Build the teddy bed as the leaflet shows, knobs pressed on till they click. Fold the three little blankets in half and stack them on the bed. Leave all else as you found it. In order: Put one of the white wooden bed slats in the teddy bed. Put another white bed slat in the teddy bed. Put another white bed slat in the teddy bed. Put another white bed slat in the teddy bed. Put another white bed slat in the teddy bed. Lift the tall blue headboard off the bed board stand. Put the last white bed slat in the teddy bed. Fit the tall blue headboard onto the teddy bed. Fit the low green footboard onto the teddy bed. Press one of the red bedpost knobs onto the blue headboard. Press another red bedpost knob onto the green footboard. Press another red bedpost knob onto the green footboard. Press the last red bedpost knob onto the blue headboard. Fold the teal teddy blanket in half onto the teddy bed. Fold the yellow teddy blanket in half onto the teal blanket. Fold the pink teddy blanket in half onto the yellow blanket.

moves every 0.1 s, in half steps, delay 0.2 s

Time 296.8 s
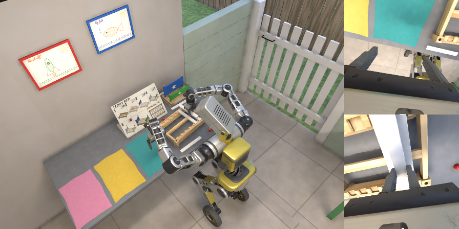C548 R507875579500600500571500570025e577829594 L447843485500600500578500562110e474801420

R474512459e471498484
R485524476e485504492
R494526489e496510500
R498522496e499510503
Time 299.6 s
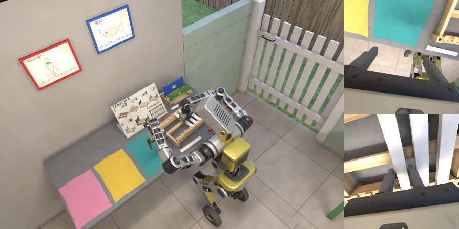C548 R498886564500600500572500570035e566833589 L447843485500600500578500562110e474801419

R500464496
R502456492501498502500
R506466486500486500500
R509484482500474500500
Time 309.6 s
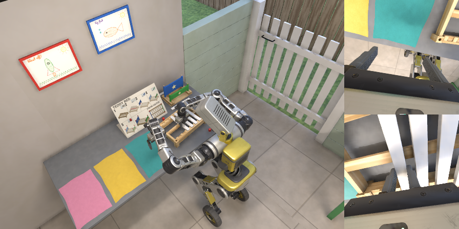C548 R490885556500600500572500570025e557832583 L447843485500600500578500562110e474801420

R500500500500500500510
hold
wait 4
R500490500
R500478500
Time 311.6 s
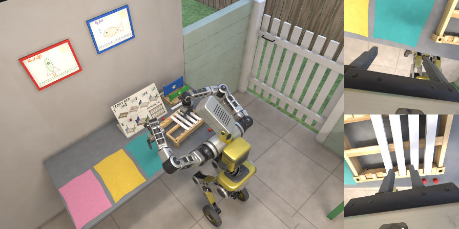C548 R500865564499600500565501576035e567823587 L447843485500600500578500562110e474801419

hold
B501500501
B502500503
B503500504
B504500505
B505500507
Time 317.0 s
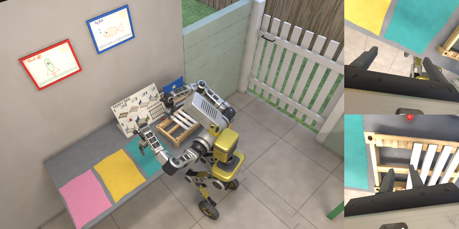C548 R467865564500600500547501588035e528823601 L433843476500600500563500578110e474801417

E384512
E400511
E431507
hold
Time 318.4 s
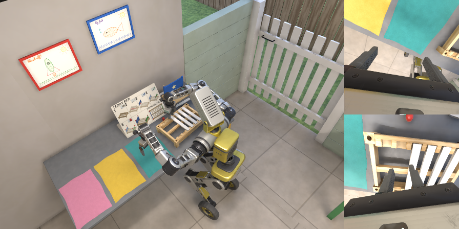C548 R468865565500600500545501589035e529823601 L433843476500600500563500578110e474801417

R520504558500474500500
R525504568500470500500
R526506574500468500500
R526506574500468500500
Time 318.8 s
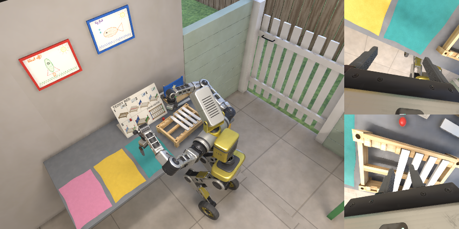C548 R472866576499600499529501596035e534825607 L433843476500600500563500578110e474801417

R526506574501468498500e540510526
R528506575501468498500e544506524
R528504575500468500500
R526504574500466500500
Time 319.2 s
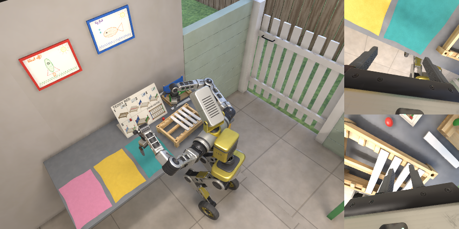C548 R478868593500600499504501600035e543829614 L433843476500600500563500578110e474801417

R525506576500466500500
R525506576502468501500
R528506575503468499500
R528506575501466498500
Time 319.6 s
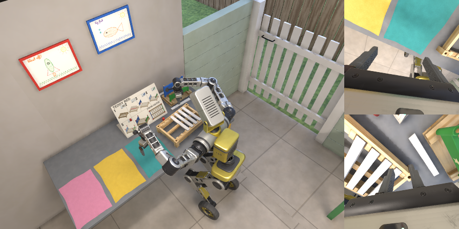C548 R483869610500600499479501598035e552832619 L433843476500600500563500578110e474801417

R526506574500466500500
R525506573500468500500e527502506
R523514567502468501500
R520524558502470501500
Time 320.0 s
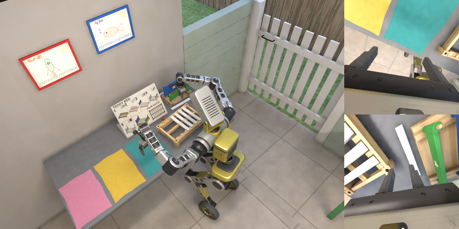C548 R489870627500600499455501589035e558834621 L433843476500600500563500578110e474801417

R516550539501482498500
R509574520
R502580508
R499574502
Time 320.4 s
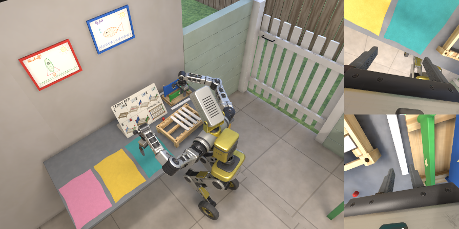C548 R493879637500600500440500580035e562837623 L433843476500600500563500578110e474801417

R499560497
R500546500e509512501
R500538500
R500532500
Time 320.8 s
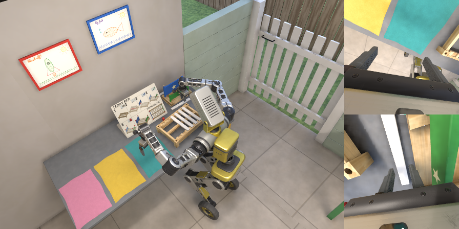C548 R493894638500600500440500580035e564844624 L433843476500600500563500578110e474801417

R500528500
R500520500
R501512498
hold
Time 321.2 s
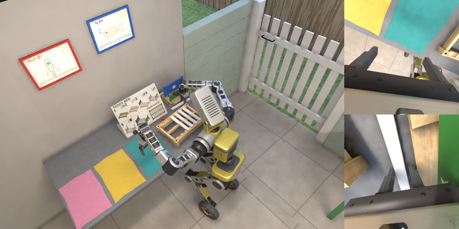C548 R493901638500600500440500580035e564847624 L433843476500600500563500578110e474801417

hold
hold
R499498502500500500494
hold
R500500500500500500494
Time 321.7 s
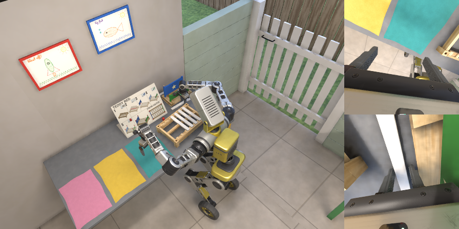C548 R494902638500600500440500580035e564847624 L433843476500600500563500578110e474801417

hold
R500500500500500500494
hold
hold
hold
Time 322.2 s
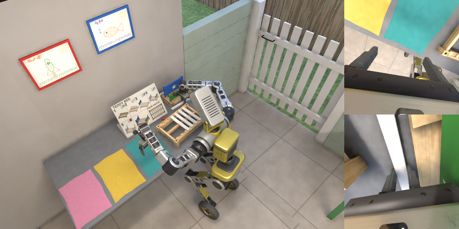C548 R493902638500600500440500580025e564847624 L433843476500600500563500578110e474801417

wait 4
R500490500
R500478500
R500462500
R500448500
R498432499
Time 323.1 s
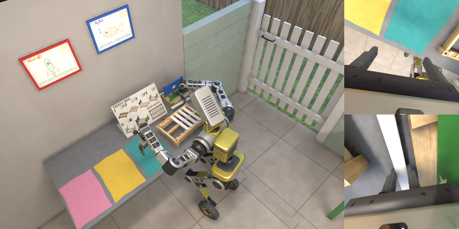C548 R494898638500600500440500580025e564846624 L433843476500600500563500578110e474801417

R499422497
R499426487500504500500e496466495
R496438473500512500500e494466494
R493462455500522500500
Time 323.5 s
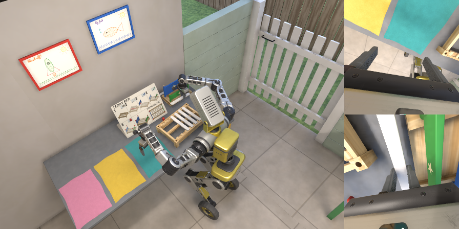C548 R493883638500600500441500580025e563841623 L433843476500600500563500578110e474801417

R491486440500528500500
R491496432500532500500
R490498430498532499500
R490498430497532501500
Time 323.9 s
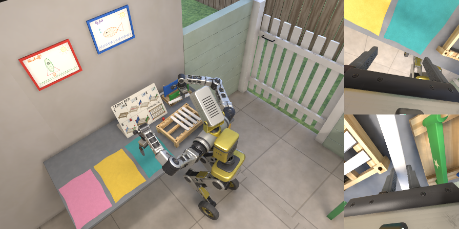C548 R492876627500600501456499590025e562836623 L433843476500600500563500578110e474801417

R489500431499534502500
R489500431500534500500
R490500430498532499500e477488492
R490500430498532499500e479486492
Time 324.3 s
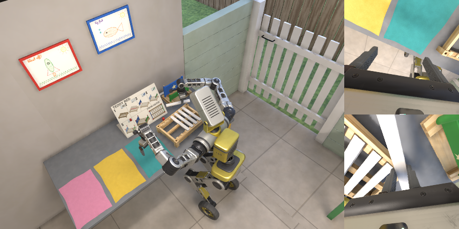C548 R490876611500600500480500598025e560836622 L433843476500600500563500578110e474801417

R490500430500532500500
R489498431500532500500
R489498431499534502500
R490498430499534502500
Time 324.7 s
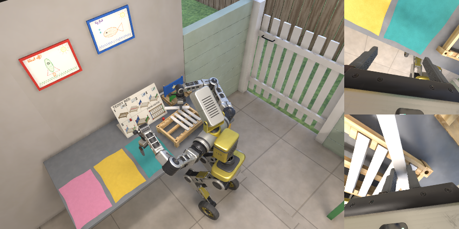C548 R488876595500600500505499600025e555833620 L433843476500600500563500578110e474801417

R490498430500532500500
R490498430500532500500
R489500431500532500500
R489500431500534500500e463482476
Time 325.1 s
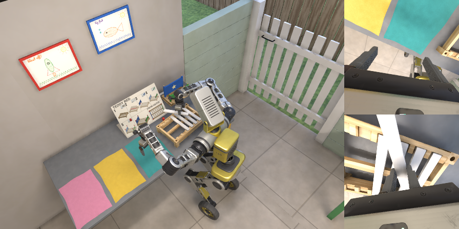C548 R486875580500600500530500595025e548831617 L433843476500600500563500578110e474801417

R490500430498534499500e463476472
R489498429499532502500e462484471
R489498431499532502500e461486468
R490500437500530500500
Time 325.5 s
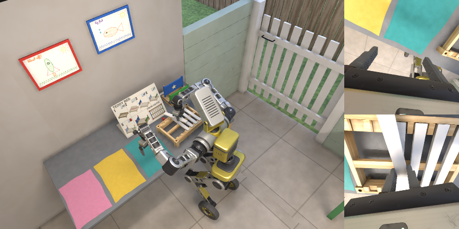C548 R483875564500600500553500585025e539827611 L433843476500600500563500578110e474801417

R492504445500526500500
R495514463499518502500
R497524479499510502500
R498526492
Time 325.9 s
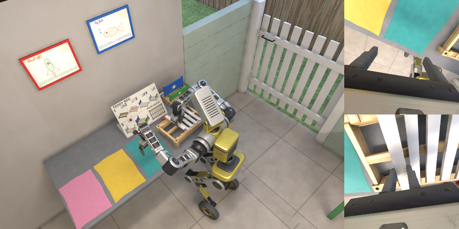C548 R481876551500600500570500571025e531824604 L433843476500600500563500578110e474801417

R499520497
R500512500
hold
hold
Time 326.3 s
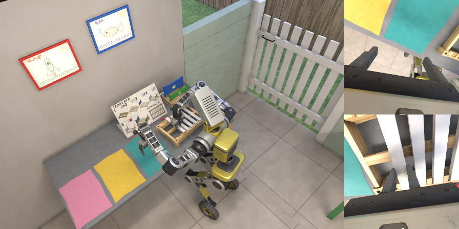C548 R481881549500600500572500569025e529826603 L433843476500600500563500578110e474801417

hold
R503504499
R504508498
R501510498
R500510500
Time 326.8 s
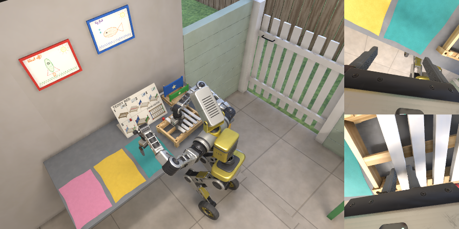C548 R481882549500600500572500569025e529827603 L433843476500600500563500578110e474801417

R500510500
R501510498
R501508498
R500508500
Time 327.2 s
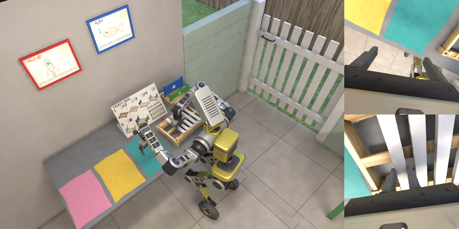C548 R481884549500600500572500569025e529828604 L433843476500600500563500578110e474801417

hold
hold
hold
R500500500500500500510
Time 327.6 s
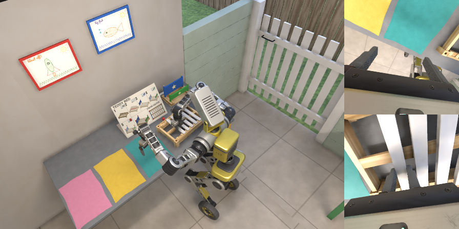C548 R482885549500600500572500569025e528829604 L433843476500600500563500578110e474801417

hold
hold
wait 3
R500490500
R500480500
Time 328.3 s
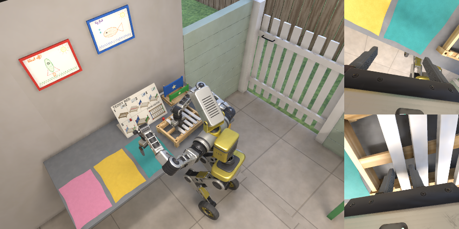C548 R482885549500600500572500569035e528829604 L433843476500600500563500578110e474801417

R500466500
R502454501
R514444511500498500500
R529440521e535466513
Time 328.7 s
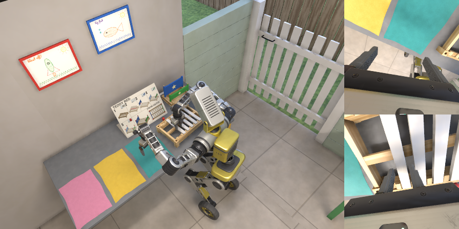C548 R482880549500600500572500569035e529827603 L433843476500600500563500578110e474801417

R547448530500496500500
R557458537501494498500
R560462540499494497500
R560462540498494499500
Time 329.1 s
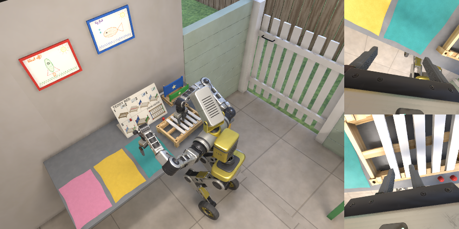C548 R490868554499600500570500571035e536821606 L433843476500600500563500578110e474801417

R561462542500494500500
R560462540501494498500
R558462539501494498500
R555464537501494498500
